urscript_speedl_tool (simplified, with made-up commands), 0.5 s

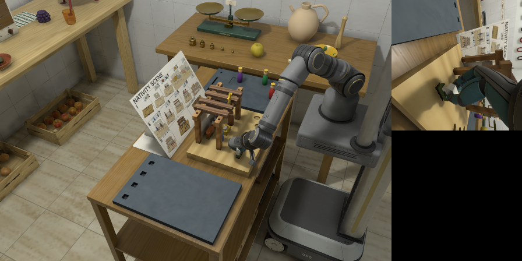R 126 977 966, 23 87 44, -89 0 46, 13, tips 13 26 105, 18 51 106, 3 52 105. Base. Camera 1052, -3 67 74, 100 5 0

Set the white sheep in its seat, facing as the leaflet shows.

speedl(in_tool([0.005, 0.002, 0.013, 0.00, 0.00, 0.00]), a=5)
rq_move(255)
set_thumb([0.000, 0.000, 0.000])
set_index([0.000, 0.000, 0.000])
set_middle([0.000, 0.000, 0.000])
set_base([0.000, 0.000, 0.000])
